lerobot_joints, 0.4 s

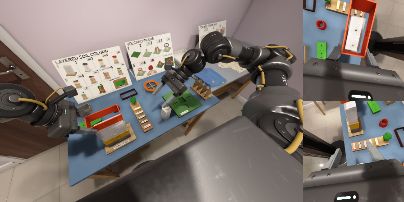R joints 83 65 -71 135 -57 23 -103, 377 -191 227, -5 71 -71, 100 8 1, 74. L joints 104 37 -81 142 -68 10 -63, 367 107 239, 4 -43 -90, -100 -8 -1, 58. Torso joints 686. Base. Head -25 52. Camera 119 -32 595, 56 -26 -79, -42 -91 0
{"right_j1.pos": 83.4, "right_j2.pos": 64.8, "right_j3.pos": -70.7, "right_j4.pos": 135.3, "right_j5.pos": -57.2, "right_j6.pos": 22.6, "right_j7.pos": -103.0, "right_grip.pos": 67, "left_j1.pos": 104.2, "left_j2.pos": 36.9, "left_j3.pos": -80.7, "left_j4.pos": 142.1, "left_j5.pos": -68.0, "left_j6.pos": 10.4, "left_j7.pos": -63.0, "left_grip.pos": 53, "t1.pos": 686.0, "forward.pos": 0.0, "left.pos": 0.0, "turn_left.pos": 0.0, "pan.pos": -24.5, "tilt.pos": 51.9}

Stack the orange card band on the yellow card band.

{"right_j1.pos": 83.5, "right_j2.pos": 64.7, "right_j3.pos": -70.8, "right_j4.pos": 135.2, "right_j5.pos": -57.3, "right_j6.pos": 22.6, "right_j7.pos": -103.1, "right_grip.pos": 67, "left_j1.pos": 101.8, "left_j2.pos": 36.9, "left_j3.pos": -81.6, "left_j4.pos": 141.8, "left_j5.pos": -67.9, "left_j6.pos": 8.3, "left_j7.pos": -64.6, "left_grip.pos": 51, "t1.pos": 685.9, "forward.pos": 0.0, "left.pos": 0.0, "turn_left.pos": 0.0, "pan.pos": -24.5, "tilt.pos": 51.9}
